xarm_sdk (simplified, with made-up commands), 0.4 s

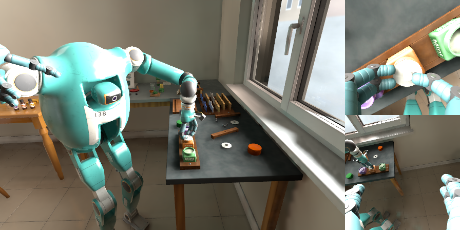R 319 -265 427, 57 52 -64, 59 -80 -12, 126, tips 0 -75 146, 12 74 147, -12 74 147. L 405 228 61, 1 -5 -100, 9 -99 5, 23, tips 0 22 129, 12 -18 131, -12 -17 131. Base. Camera 851 -380 523, -60 68 -41, 76 64 -5
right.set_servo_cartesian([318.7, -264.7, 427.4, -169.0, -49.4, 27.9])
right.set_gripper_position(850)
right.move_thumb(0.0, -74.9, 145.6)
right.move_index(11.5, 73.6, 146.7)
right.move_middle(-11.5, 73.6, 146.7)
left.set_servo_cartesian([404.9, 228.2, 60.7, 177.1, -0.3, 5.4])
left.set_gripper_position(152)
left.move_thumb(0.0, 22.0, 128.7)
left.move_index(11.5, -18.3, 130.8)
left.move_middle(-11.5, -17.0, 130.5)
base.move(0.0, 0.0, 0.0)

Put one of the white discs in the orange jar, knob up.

right.set_servo_cartesian([318.7, -264.7, 427.2, -168.9, -49.4, 27.9])
left.set_servo_cartesian([404.7, 227.3, 58.6, 176.7, -0.2, 5.9])
left.set_gripper_position(134)
left.move_thumb(0.0, 21.1, 128.7)
left.move_index(11.5, -17.2, 130.5)
left.move_middle(-11.5, -15.8, 130.4)
base.move(-0.2, 0.1, 0.0)
